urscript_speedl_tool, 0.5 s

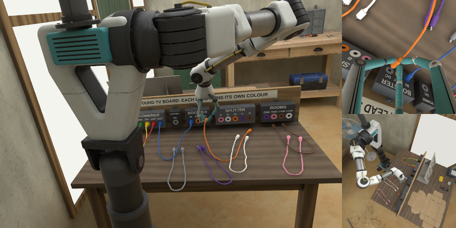R 105 519 1088, -1 96 26, -100 -3 8, 10, tips 0 -15 199, 9 6 198, -7 5 198. Base. Camera 616, -5 40 92, 99 11 0

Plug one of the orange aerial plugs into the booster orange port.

speedl(in_tool([-0.034, 0.033, 0.051, -0.01, 0.00, -0.16]), a=5)
rq_move(255)
set_thumb([0.000, 0.000, 0.000])
set_index([0.002, -0.002, 0.000])
set_middle([0.000, 0.002, 0.000])
set_base([0.000, 0.000, 0.000])
